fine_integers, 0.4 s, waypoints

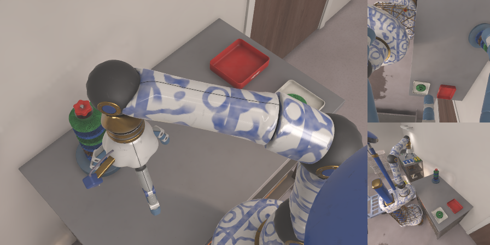R 318 211 546, 0 0 -100, 94 -34 0, 142, tips 0 -82 147, 71 41 147, -71 41 147. Base. Camera 0 374 1232, 41 -36 -84, -70 -71 -3
31809,21092,54556,25696,17997,5,14210,0,-8183,14668,7070,4080,14674,-7070,4081,14674,0,0,0

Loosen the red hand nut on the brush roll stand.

33644,20733,53383,26645,16500,54,13112,0,-7154,14670,6203,3570,14676,-6202,3571,14676,-1,-5,-2
